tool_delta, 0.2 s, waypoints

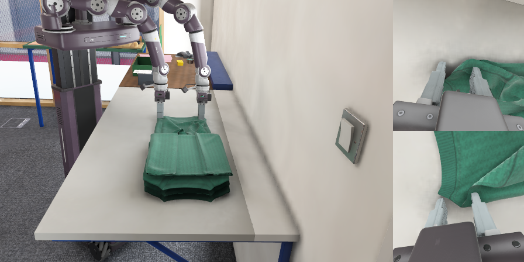R -151 613 1531, 1 99 -14, 3 -14 -99, 41. L 52 615 1539, 1 99 -16, 4 -16 -99, 41. Base. Camera 632, 2 41 91, 100 -5 0

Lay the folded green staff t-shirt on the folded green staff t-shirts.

R500500501 L500500501 B500500500
